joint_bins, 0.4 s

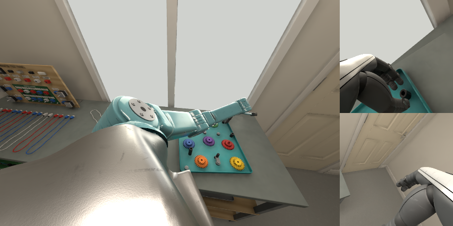R joints 120 26 -61 98 80 -114 66, 459 -111 506, 0 0 -100, 100 0 0, 96, tips 15 -12 123, 21 106 124, 4 106 125. L joints 53 22 -13 49 -9 -79 67, 616 472 38, 0 0 -100, -35 -94 0, 28, tips 15 -25 125, 24 -68 125, 6 -69 125. Torso joints 314. Base. Head 71 42. Camera 93 79 577, 24 71 -66, 95 -32 0

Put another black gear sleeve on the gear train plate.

128 128 128 128 128 128 128 255 128 128 128 128 128 128 128 128 128 128 126 127 118 126 137 131 74 128 128 128 128 128 128 128 128 128 128 128 128 128 128 128
